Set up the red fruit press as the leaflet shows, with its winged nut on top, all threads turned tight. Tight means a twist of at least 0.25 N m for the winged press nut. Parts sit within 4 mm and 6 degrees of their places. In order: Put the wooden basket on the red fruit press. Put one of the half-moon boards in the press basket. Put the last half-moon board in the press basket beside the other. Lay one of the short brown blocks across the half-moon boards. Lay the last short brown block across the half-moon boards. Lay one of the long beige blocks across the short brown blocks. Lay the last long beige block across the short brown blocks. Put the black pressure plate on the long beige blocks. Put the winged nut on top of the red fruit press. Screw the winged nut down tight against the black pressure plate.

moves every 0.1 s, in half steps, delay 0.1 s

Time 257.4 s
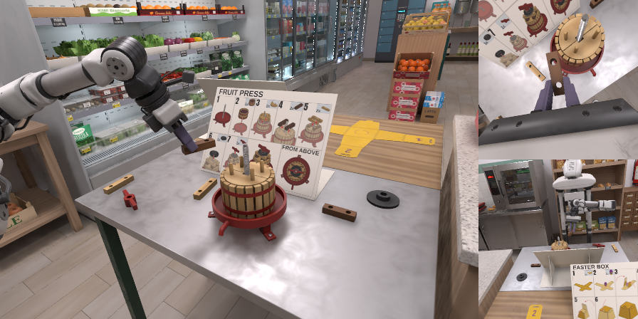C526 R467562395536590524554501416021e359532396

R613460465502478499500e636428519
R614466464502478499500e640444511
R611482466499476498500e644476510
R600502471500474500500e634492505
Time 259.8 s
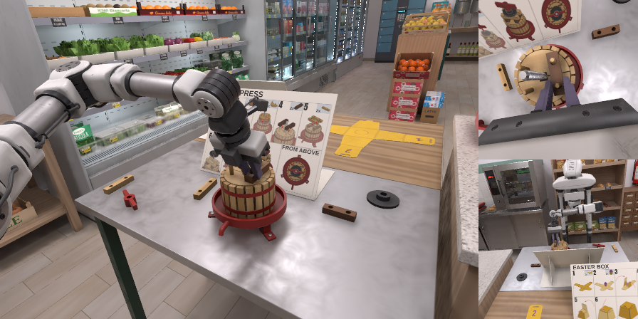C526 R500580386524590537583501444021e404525404

hold
R500502500500500500510
R500502500500500500507
hold
hold
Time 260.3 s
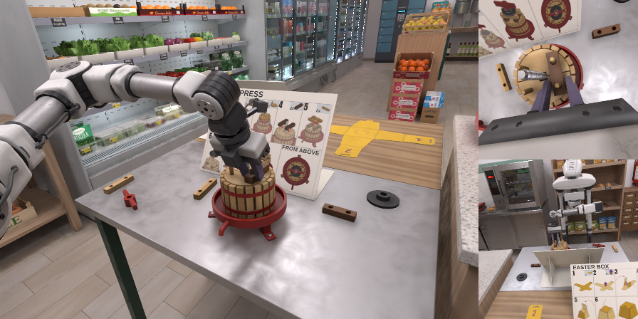C526 R500580386524590537583501444031e404525404

R500500500
hold
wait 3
R498474494
R502446490500500500513
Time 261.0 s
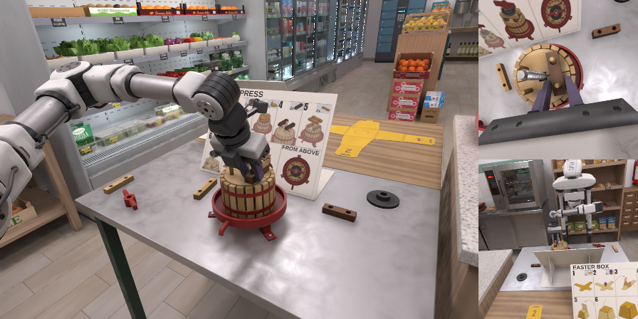C526 R500580385524590537583501444028e404525404

R529420493
R561416500502502499529
R589448502
R602494504503500497520
